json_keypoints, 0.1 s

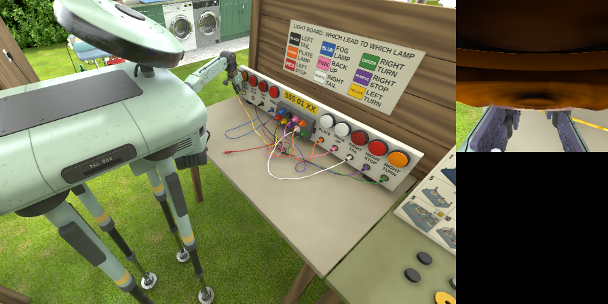R 811 445 899, 38 0 -92, 1 -100 0, 24. Base. Camera 6 -545 1559, 43 60 -68, 81 -59 -1
{"arm": {"points": [765.3, 444.4, 1009.5, 810.7, 466.5, 898.5, 811.3, 422.6, 898.7]}, "base": [0.0, 0.0, 0.000]}

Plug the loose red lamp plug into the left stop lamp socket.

{"arm": {"points": [737.1, 445.7, 1031.7, 784.6, 462.9, 920.6, 780.5, 419.1, 920.8]}, "base": [0.1, 0.0, 0.000]}
